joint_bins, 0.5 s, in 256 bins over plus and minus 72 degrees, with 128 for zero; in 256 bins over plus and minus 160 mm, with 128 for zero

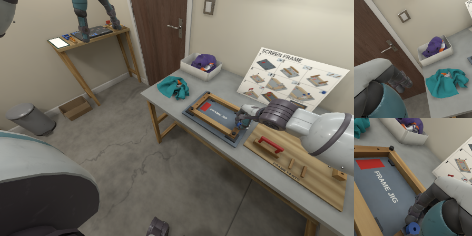R joints 101 47 -93 117 41 -63 65, 688 -87 64, 0 0 -100, 96 28 0, 16, tips 22 40 153, 33 76 155, 8 77 154. L joints 37 79 27 119 82 -95 24, 541 517 446, 0 0 -100, -100 0 0, 119, tips 21 13 152, 30 -130 154, 6 -130 154. Torso joints 451. Base. Camera 197 35 601, 55 29 -78, 46 -89 0

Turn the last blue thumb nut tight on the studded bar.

118 104 140 117 127 54 212 33 127 119 131 129 133 129 128 133 130 128 128 128 128 128 128 128 255 128 128 128 128 128 128 128 128 128 128 128 128 128
